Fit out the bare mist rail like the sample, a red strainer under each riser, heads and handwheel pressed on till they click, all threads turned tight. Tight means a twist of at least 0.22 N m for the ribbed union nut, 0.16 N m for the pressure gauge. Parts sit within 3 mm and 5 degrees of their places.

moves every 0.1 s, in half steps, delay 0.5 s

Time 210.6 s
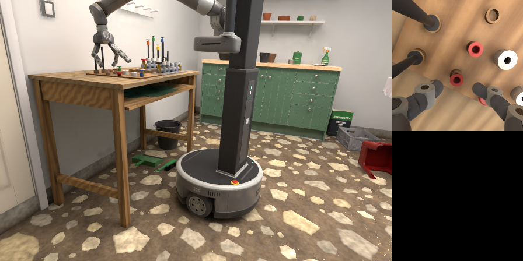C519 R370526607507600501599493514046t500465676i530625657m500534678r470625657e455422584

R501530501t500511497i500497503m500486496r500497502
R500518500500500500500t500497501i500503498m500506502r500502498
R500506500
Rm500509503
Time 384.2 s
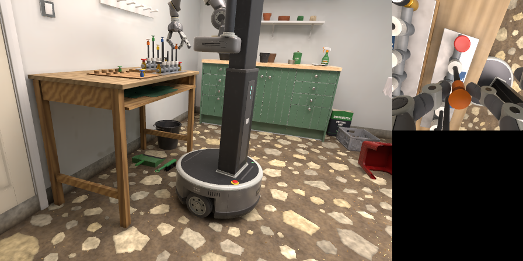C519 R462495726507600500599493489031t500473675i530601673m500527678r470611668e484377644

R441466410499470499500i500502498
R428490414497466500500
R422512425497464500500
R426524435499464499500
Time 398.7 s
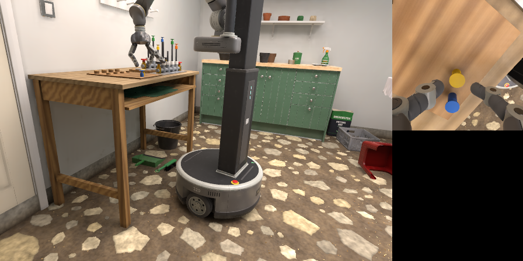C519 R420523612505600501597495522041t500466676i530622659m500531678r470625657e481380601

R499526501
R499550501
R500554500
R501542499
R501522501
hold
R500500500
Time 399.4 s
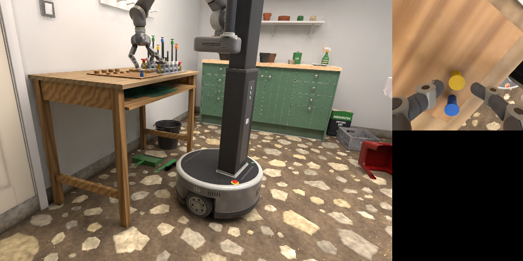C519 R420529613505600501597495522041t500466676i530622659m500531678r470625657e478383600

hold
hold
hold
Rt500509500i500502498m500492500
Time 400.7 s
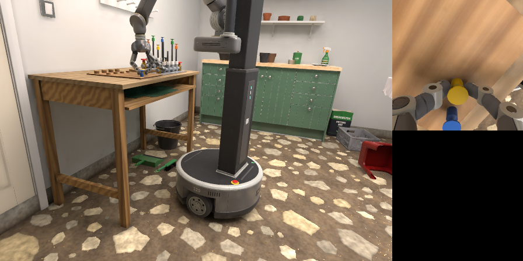C519 R420535613505600501597495522017t500478675i530621661m500518677r470624658e474386600

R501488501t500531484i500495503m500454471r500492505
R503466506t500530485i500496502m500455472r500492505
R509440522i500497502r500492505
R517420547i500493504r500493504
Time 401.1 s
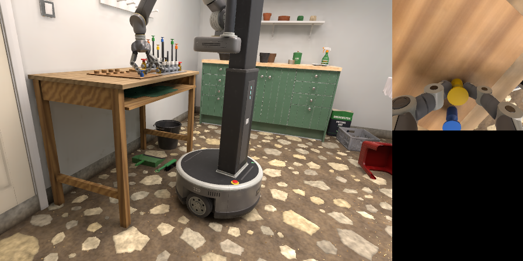C519 R420535613505600501597495522014t500480675i530615665m500517677r470617663e474386600

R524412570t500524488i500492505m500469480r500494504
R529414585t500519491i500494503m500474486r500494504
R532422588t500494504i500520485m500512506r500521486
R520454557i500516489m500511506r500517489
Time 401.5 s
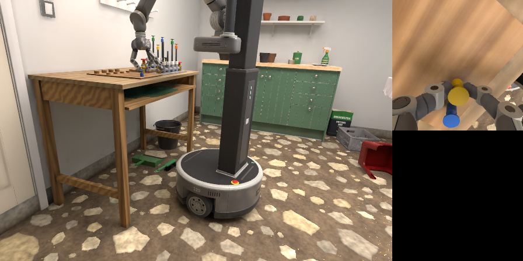C519 R421527615504600501597496522000t500487672i530609669m500504672r470608669e479382601

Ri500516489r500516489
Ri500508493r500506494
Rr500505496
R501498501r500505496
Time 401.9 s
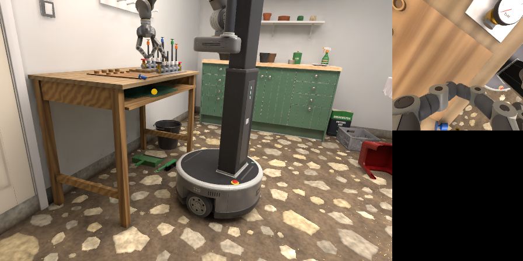C519 R427509632504600501597496522000t500487673i530606671m500506673r470607670e493371611

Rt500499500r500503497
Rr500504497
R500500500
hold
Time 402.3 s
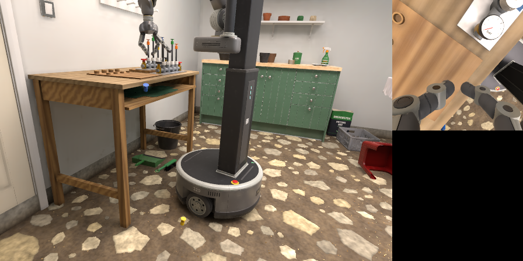C519 R428507634505600501597495522009t500483676i530623658m500515678r470620661e494370612

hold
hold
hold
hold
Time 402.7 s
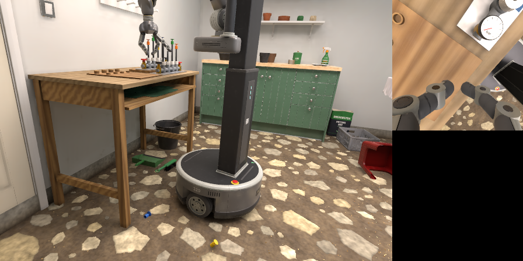C519 R428507634505600501597495522010t500482676i530624657m500515678r470625657e494370612

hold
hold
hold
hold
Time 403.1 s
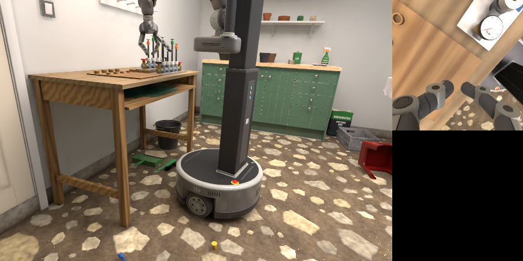C519 R428507634505600501597495522010t500482676i530624657m500515678r470624658e494370612

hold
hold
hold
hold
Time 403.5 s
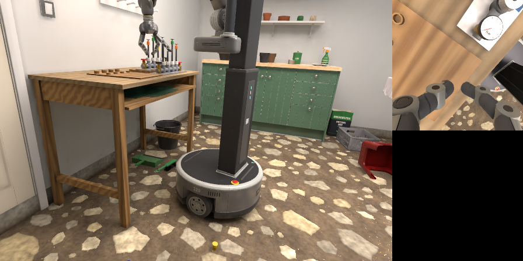C519 R428507634505600501597495522010t500482676i530624657m500515678r470624658e494370612

hold
B500500502
B500500507
B500500514
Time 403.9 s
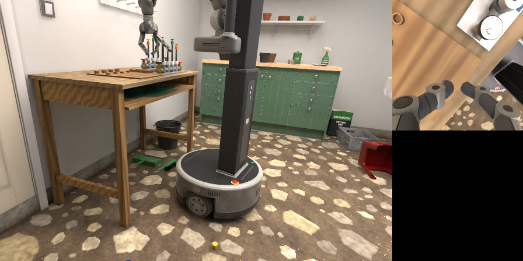C519 R428507634505600501597495522010t500482676i530624657m500515678r470624658e494370612

B500500522
B500500529
R500500497 B500500535
B500500541
B500500547
B500500552
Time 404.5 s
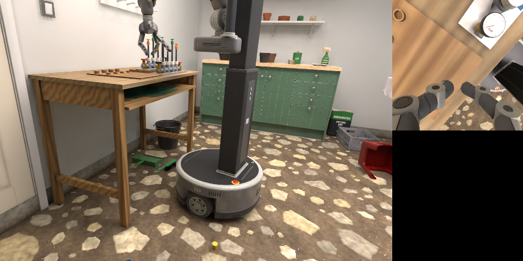C519 R428507631505600501597495525010t500482676i530624657m500515678r470624658e494370610

B500500557
B500500563
B500500568
B500500571
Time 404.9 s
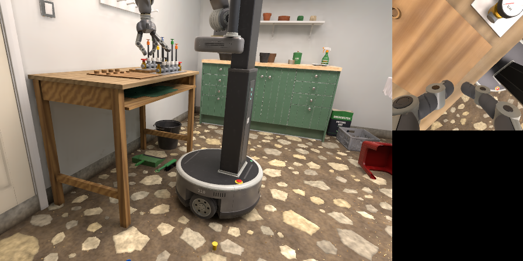C519 R427507616504600502593495536010t500482676i530624657m500515678r470624658e495370603

B500500573
B500500577
R501500499 B500500580
B500500581
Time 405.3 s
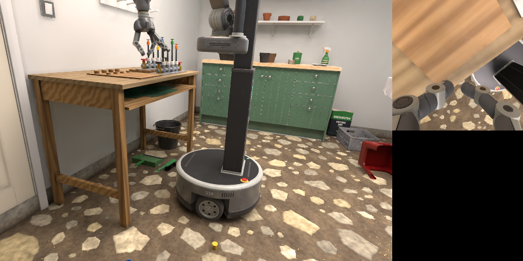C519 R429507594504600503585495552010t500482676i530624657m500515678r470624658e499370593

B500500581
B500500582
B500500582
B500500583
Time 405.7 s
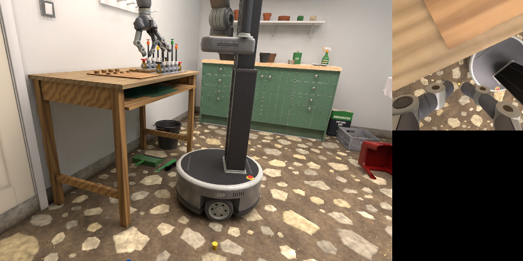C519 R437507567503600503571495571010t500482676i530624657m500515678r470624658e506370582

B500500581
B500500579
B500500575
B500500572
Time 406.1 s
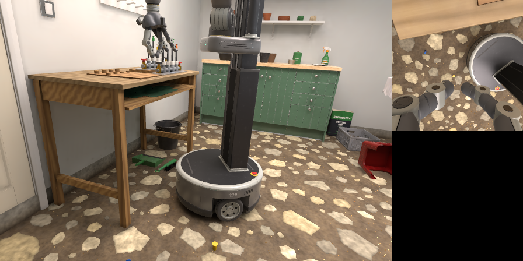C519 R454507540502600504551495586010t500482676i530624657m500515678r470624658e516370572

B500500569
B500500566
B500500561
R499498501 B500500555
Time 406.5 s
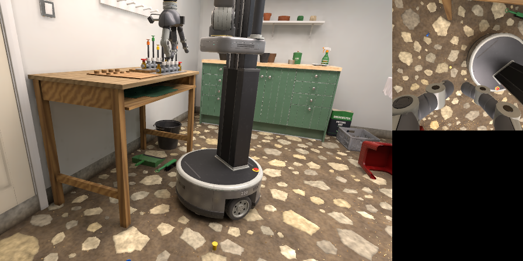C519 R476507519501600505528495596010t500482676i530624657m500515678r470624658e528370566

B500500550
B500500544
B500500538
B500500531
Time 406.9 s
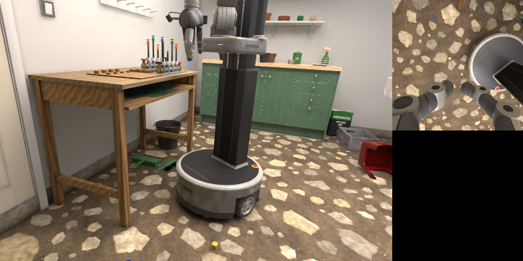C519 R498507506500600505507495600010t500482676i530624657m500515678r470624658e539370562

R497500500 B500500525
B500500518
R497500500 B500500511
hold
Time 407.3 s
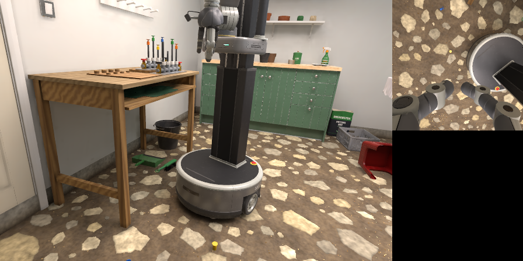C519 R515507500499600505492495600010t500482676i530624657m500515678r470624658e546370562

hold
hold
R500502500 B500500500
R500506500
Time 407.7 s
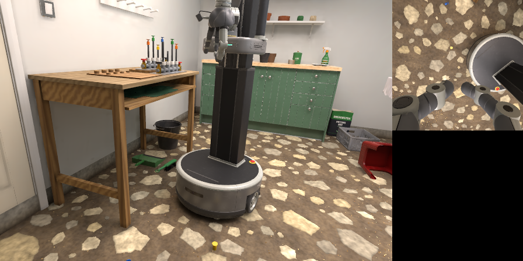C519 R523507498499600505485495599010t500482676i530624657m500515678r470624658e549370562

R500512500e500512500
R500518500e500522503
R500524500e500528503
R500530500e500532503
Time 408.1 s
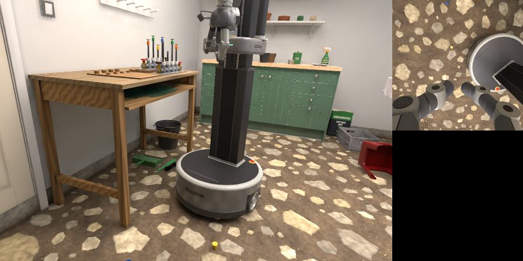C519 R523507497499600505485495599010t500482676i530624657m500515678r470624658e549370561

R500536500e499538501
R500542500e500540500
R500548500e502542496
R499550501e502544493
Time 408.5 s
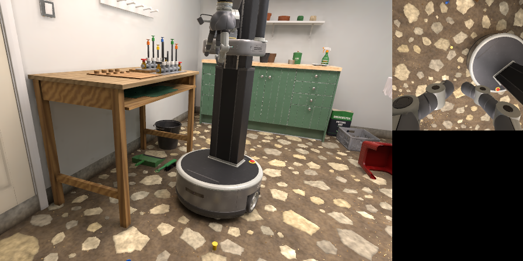C519 R523511497499600505485495599010t500482676i530624657m500515678r470624658e550374561

R499546501e500542497
R500542500e500542500
R500540500e501540501
R500540500e500540500
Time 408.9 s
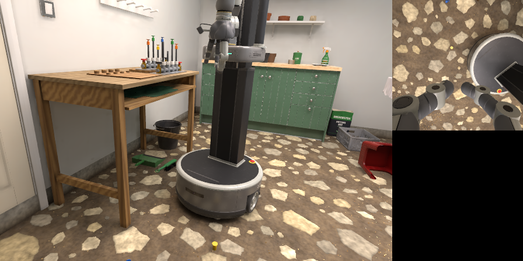C519 R523521497499600505485495599010t500482676i530624657m500515678r470624658e550383561

R500540500e500540500
R499540501e500540500
R499538501e499540501
R500540500e499540501
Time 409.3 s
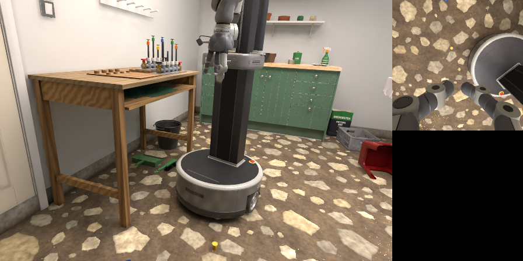C519 R523531497499600505485495599010t500482676i530624657m500515678r470624658e550393560

R500540500e501540501
R500542500e500540500
R501540501e500540500
R500538500e501540501
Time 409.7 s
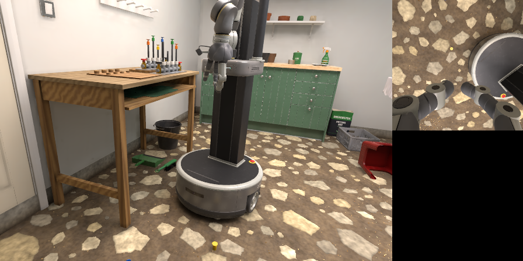C519 R523540497499600505485495599010t500482676i530624657m500515678r470624658e550402560

R500536500e500540503
R500540500e500540500
R500542500e499540499
R500540500e500540500
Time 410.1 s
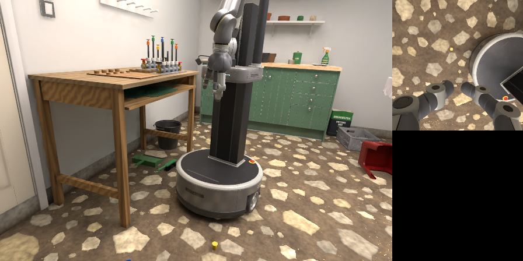C519 R523549497499600505485495599010t500482676i530624657m500515678r470624658e550411560

R500538500e501540501
R500538500e500540503
R500542500e500542500
R499544501e499542499
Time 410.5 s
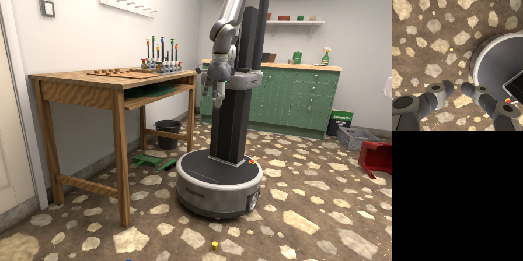C519 R523558497499600505485495599010t500482676i530624657m500515678r470624658e550420560

R500540500e500540500
R500536500e500538503
R500538500e500540500
R500542500e501540499
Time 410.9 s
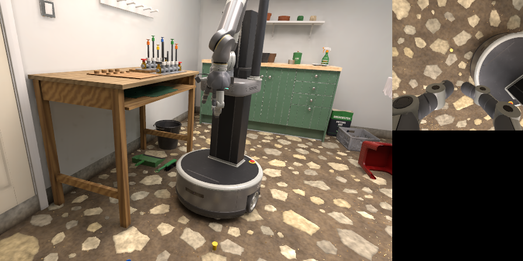C519 R523567497499600505485495599010t500482676i530624657m500515678r470624658e550429560

R500540500e500540500
R499538501e499540501
R499540501e500540500
R500542500e500540500
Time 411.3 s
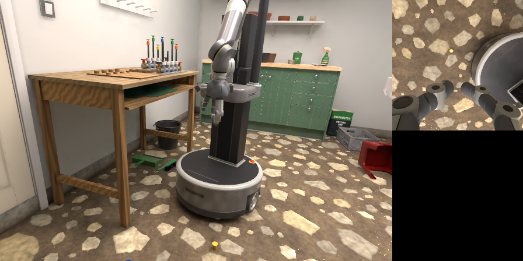C519 R523576497499600505485495599010t500482676i530624657m500515678r470624658e550438560

R501540499e500540500
R500538500e500540500
R500538500e501538501
R500540500e500540500
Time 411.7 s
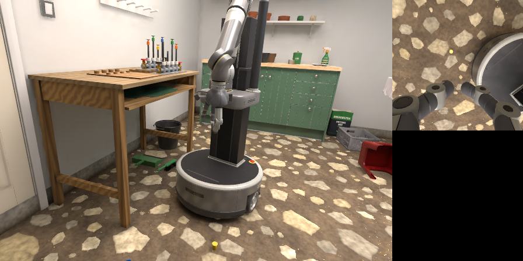C519 R523585497499600505485495599010t500482676i530624657m500515678r470624658e550447560

R500540500e499540501
R500540500e500540503
R499536501e501540504
R499530501e500538508
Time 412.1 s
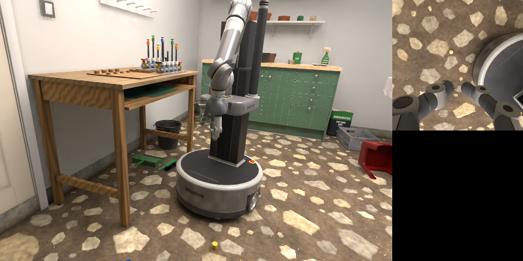C519 R523594497499600505485495599010t500482676i530624657m500515678r470624658e550456560

R501524501e498530507
R501518499e499520501
R501512499e500512497
R500508500
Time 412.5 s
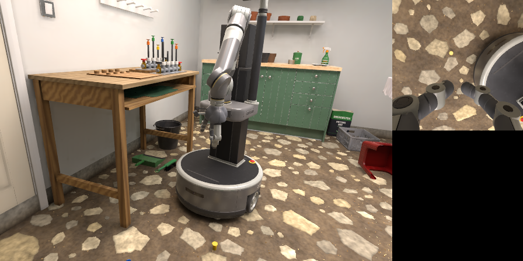C519 R523602497499600505485495599010t500482676i530624657m500515678r470624658e550465561

hold
hold
hold
R500502500
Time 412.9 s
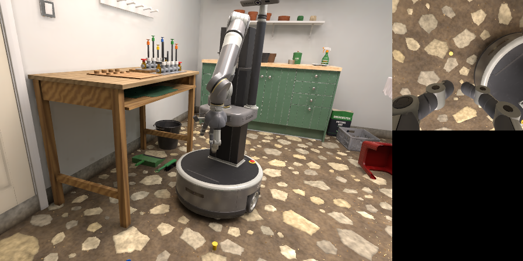C519 R523606497499600505485495599010t500482676i530624657m500515678r470624658e549470562

R500508500e500510500
R500516500e500518503
R500522500e499524501
R500528500e500528500
R500534500e500534500
R500540500e501540499
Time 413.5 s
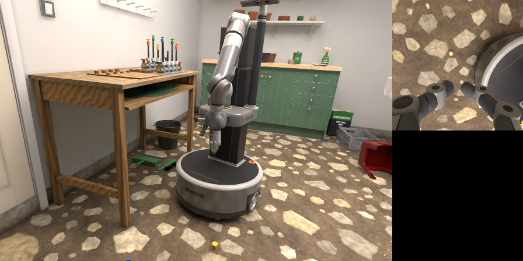C519 R523607497499600505485495599010t500482676i530624657m500515678r470624658e550471561

R500546500e502542496
R500550500e500544494
R499550501e500544494
R499542501e500542500
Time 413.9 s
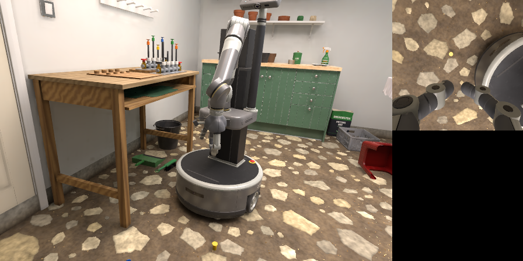C519 R523613497499600505485495599010t500482676i530624657m500515678r470624658e549477561

R500540500e500542500
R500540500e500540500
R500540500e500540500
R500538500e499540501
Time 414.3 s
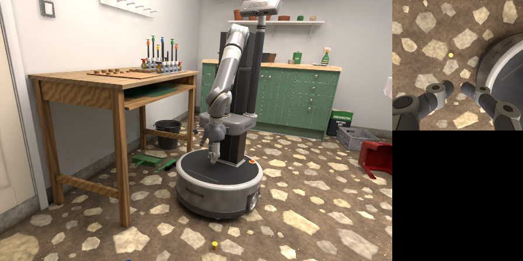C519 R523623497499600505485495599010t500482676i530624657m500515678r470624658e550487560

R500540500e500540500
R500540500e500540500
R500542500e500540500
R500540500e500540500
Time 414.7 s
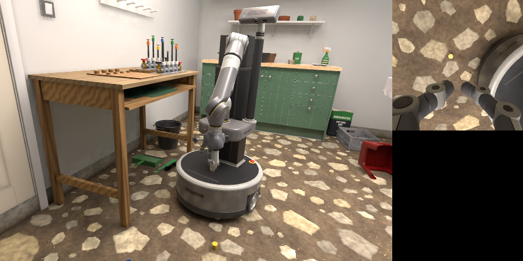C519 R523633497499600505485495599010t500482676i530624657m500515678r470624658e550496560

R499538501e501540501
R499540501e500540500
R500542500e499540499
R500540500e500540500
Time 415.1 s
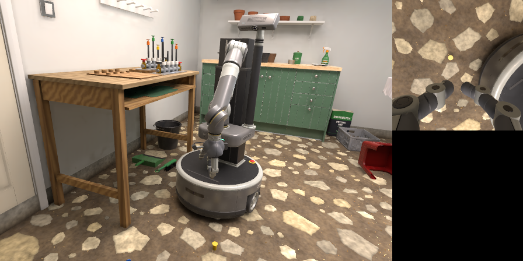C519 R523642497499600505485495599010t500482676i530624657m500515678r470624658e550505560

R500538500e500540503
R500540500e500542500
R500540500e500540500
R500540500e500540500
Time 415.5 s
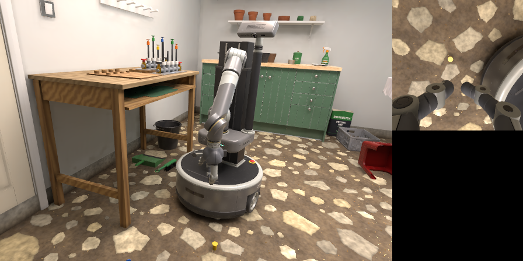C519 R523651498499600505485495599010t500482676i530624657m500515678r470624658e550514560

R500540500e500540500
R500540500e500540500
R500538500e500540503
R500542500e500542500
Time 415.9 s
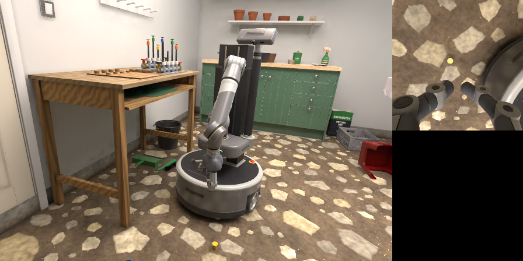C519 R523660497499600505485495599010t500482676i530624657m500515678r470624658e550523560

R500540500e500540500
R500540500e500538500
R500538500e500540500
R500538500e501540501
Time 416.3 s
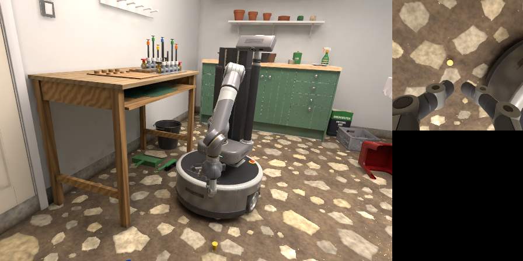C519 R523669497499600505485495599010t500482676i530624657m500515678r470624658e550532561

R500540500e500540500
R500542500e500540500
R501542501e500542500
R500540500e500540500
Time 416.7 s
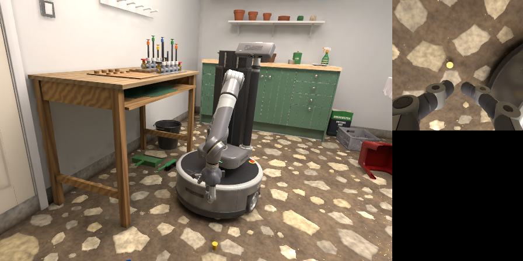C519 R523678497499600505485495599010t500482676i530624657m500515678r470624658e550541560

R500538500e500538500
R500538500e500538500
R500536500e500538503
R500530500e498536507
